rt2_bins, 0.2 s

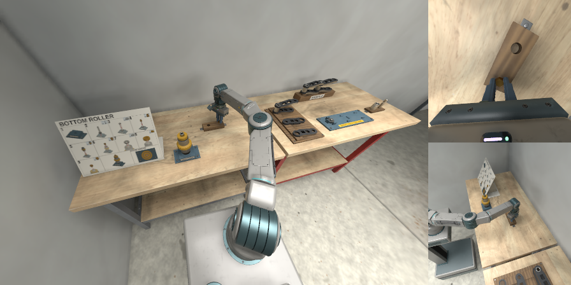R 744 -79 49, -1 1 -100, 83 56 0, 17. Base. Camera 1 132 699, 64 -15 -75, -23 -97 0

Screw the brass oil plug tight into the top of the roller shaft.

0 121 137 152 128 128 157 255 128 128 128
